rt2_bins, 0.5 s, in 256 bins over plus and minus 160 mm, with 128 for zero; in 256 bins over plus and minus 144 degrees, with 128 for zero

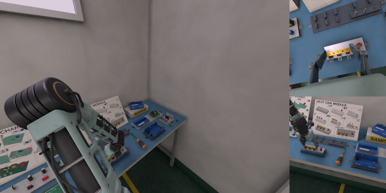R 397 -247 912, 44 -14 -89, -30 -95 0, 91. Base. Camera -33 55 1568, 46 -78 -42, -86 -50 0

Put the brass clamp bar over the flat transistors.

0 128 128 126 128 128 128 59 128 128 128
